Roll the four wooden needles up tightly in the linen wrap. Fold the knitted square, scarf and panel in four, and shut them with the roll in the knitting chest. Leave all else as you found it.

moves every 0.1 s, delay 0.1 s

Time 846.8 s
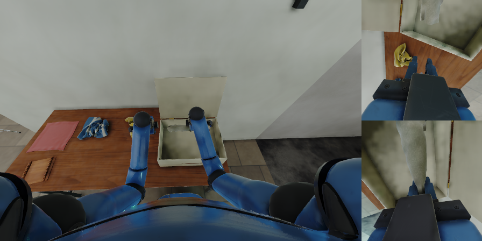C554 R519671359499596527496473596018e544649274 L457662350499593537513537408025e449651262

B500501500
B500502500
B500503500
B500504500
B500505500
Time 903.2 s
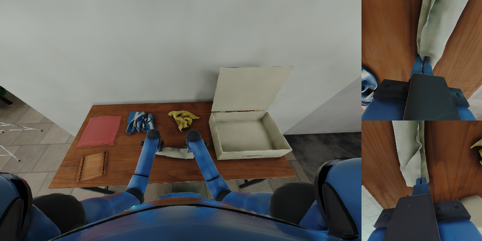C554 R517699334499599514495486599002e550654254 L461710337500600506495505400008e449653255

hold
L500499500500500500495
hold
hold
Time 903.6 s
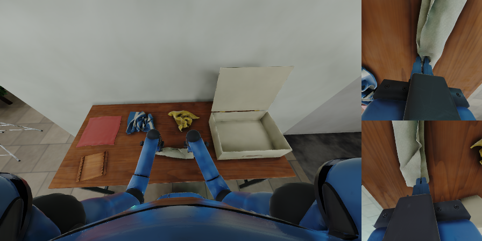C554 R517699334499599514495486599002e550654254 L461710337500600505495505400008e449653254

L500500500
hold
hold
hold
L500500500500500500490
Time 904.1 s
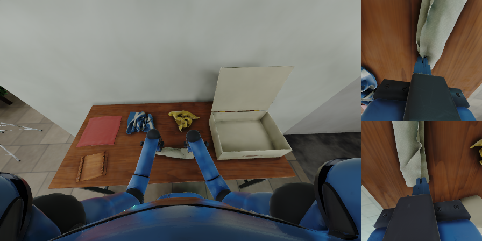C554 R517699334499599514495486599002e550654254 L461710337500600505495505400002e449653254

hold
hold
hold
hold
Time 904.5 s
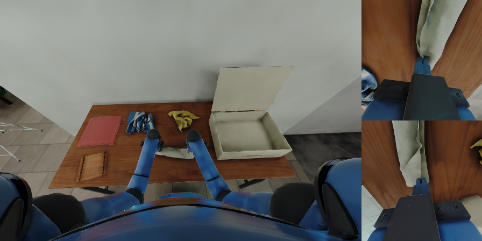C554 R517699334499599514495486599002e550654254 L461710337500600505495505400002e449653254

hold
hold
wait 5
L500499499
L500497499
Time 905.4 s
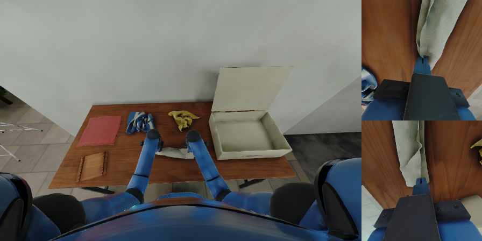C554 R517699334499599514495486599002e550654254 L461710336500600505495505400002e449653254

L500495498501499500500
L500493497502499500500
L500492496503499500500
L500489495503498500500
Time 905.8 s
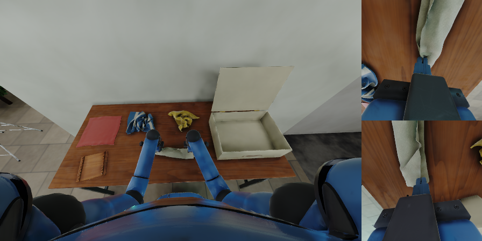C554 R517699334499599514495486599002e550654254 L461707335500600508496508400002e449653252

L500488494503498500500
L500489495503498500500
L500490496502498500500
L500493497502499500500
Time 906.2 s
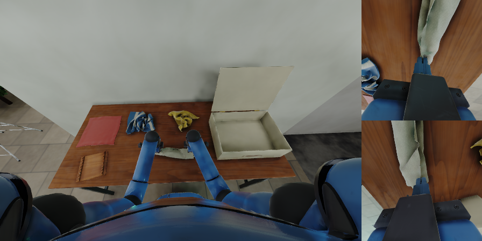C554 R517699334499599514495486599002e550654254 L461702333500599512499512401002e448654248

L500495498
hold
hold
hold
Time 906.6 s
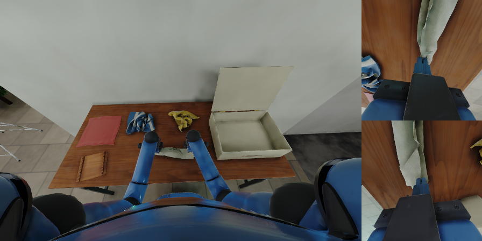C554 R517699334499599514495486599002e550654254 L461701333500599514499514401002e448654247

L500499500
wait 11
R500498498 L500500498501499500500
R500497496501500500500 L500499496
R501496493 L500499494
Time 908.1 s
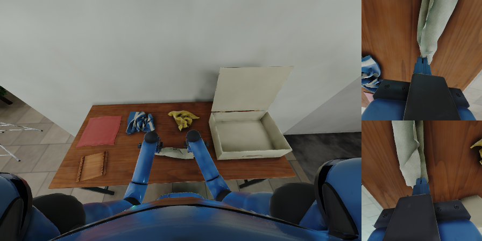C554 R517699333499599514495486599002e550654253 L461701332499599514500514401002e448654245

R501494491501500500500 L500499493501499500500
R501493490502500500500 L499499492
R501493489 L499499491501499500500
R501494488501500500500 L499499491501499500500
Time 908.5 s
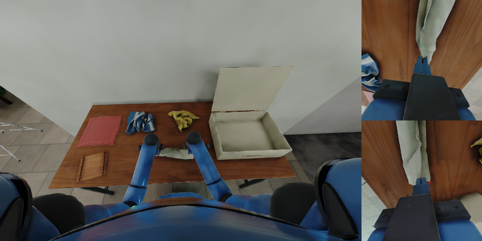C554 R517696329499599516495484599002e552654249 L461701329499599516501516401002e447654241

R502496488502500500500 L500500491501499500500
R502498488 L500501491501499500500
R502499487502500500500 L499501491502499500500
R502501487502500500500 L499501492
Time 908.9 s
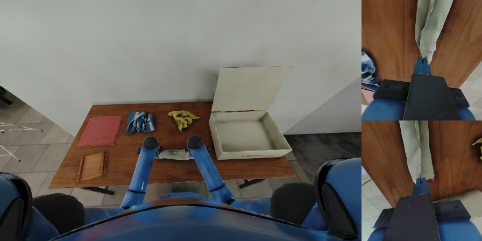C554 R518695325499598518495482598002e554654245 L461701326499599517503517401002e446654238

R501502487502500500500 L500502491501499500500
R501502487502500501500 L500502492501499500500
R502501488502500501500 L499503492501499500500
R502502488502500500500 L500502492
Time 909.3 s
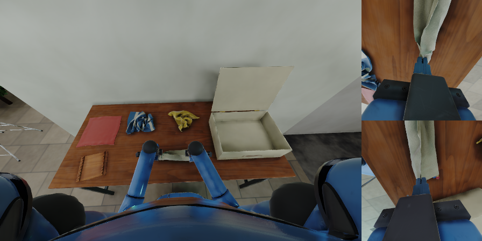C554 R519695318499598522495478597002e558654237 L461702322499598519504519402002e445654232

R501502489 L500502493501500500500
R501501492501500500500 L499502494
R501501494501500500500 L500501496501499499500
L500500498
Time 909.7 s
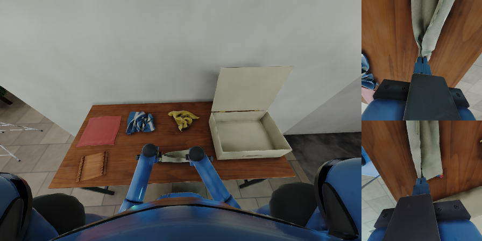C554 R519696314499597524495476597002e561653233 L460703319499598520504520402002e444654229

L500500499500500500500
hold
hold
hold
hold
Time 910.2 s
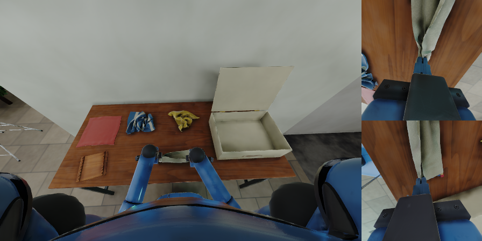C554 R519696314499597524495476597002e561653233 L461703318499598521505521402002e444654229

hold
hold
hold
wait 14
L500500502
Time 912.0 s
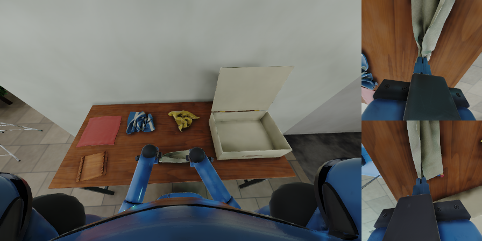C554 R519696314499597524495476597002e561653233 L461703318499598521505521402002e444654229

L500500504499500500500
L500500506
L499500508498500500500
L499500510498500500500
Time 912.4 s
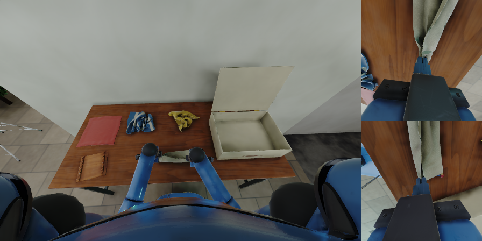C554 R519696314499597524495476597002e561653233 L460703321499598519505519402002e445654232

L500501510498500500500
L500501510498500500500
L500502510497500500500
L500503510
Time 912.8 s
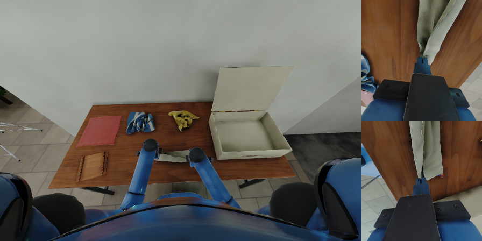C554 R519696314499597524495476597002e561653233 L460704326499599515505515401002e446654239

L500506508499500500500
L500507506
L500507505
L500505504
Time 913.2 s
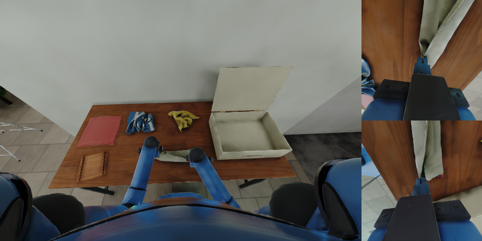C554 R519696314499597524495476597002e561653233 L460707328499599514505514401002e447654242

L500504503500500500510
hold
hold
hold
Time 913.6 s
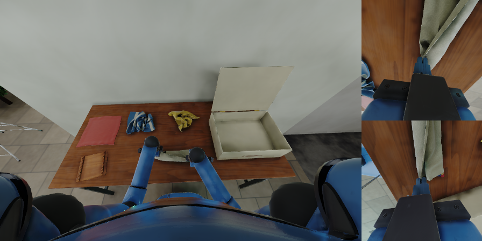C554 R519696314499597524495476597002e561653233 L460708329499599514505514401011e447654243

hold
hold
L500500500500500500512
hold
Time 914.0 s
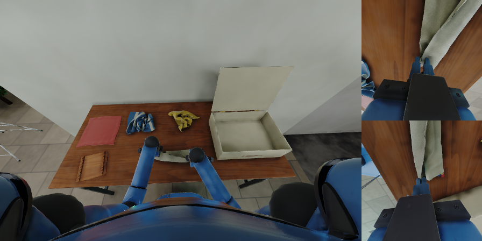C554 R519696314499597524495476597002e561653233 L460708329499599514505514401019e447654243

L500500500500500500510
hold
hold
hold
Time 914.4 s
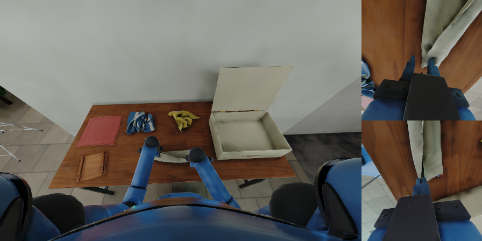C554 R519696314499597524495476597002e561653233 L460708329499599514505514401034e447654243

L500499500
L500497499
L500495499
L501492498
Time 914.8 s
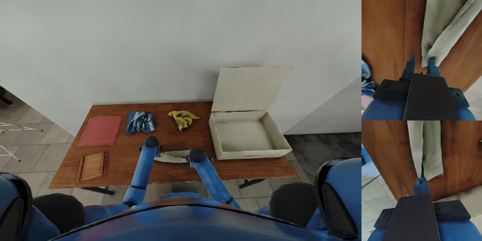C554 R519696314499597524495476597002e561653233 L460707329499599514505514401034e447654242

L502490497
L502489496
L503488495
L504488494
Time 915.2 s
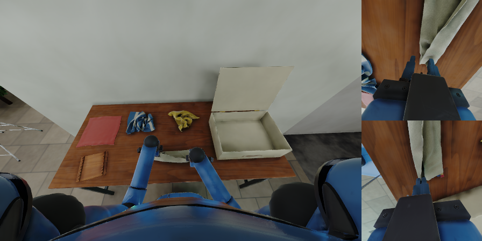C554 R519696314499597524495476597002e561653233 L461703328499599514505514401034e447654242

L505490493
L506491493
L507491492
L506491493
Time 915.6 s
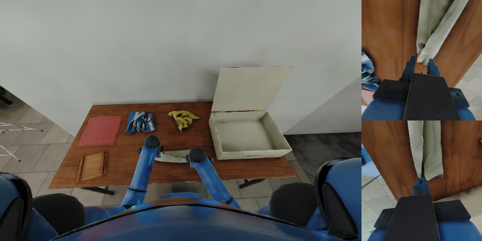C554 R519696314499597524495476597002e561653233 L464698324499599514505514401034e447654239

L505492494
L504494495
L503496497
hold
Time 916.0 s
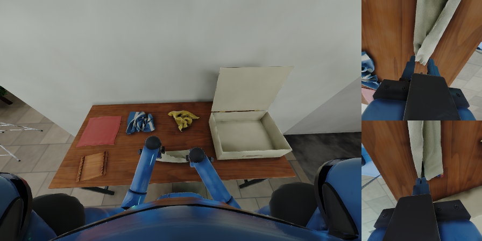C554 R519696314499597524495476597002e561653233 L466695322499599514505514401034e446654239

L500499499
hold
hold
hold
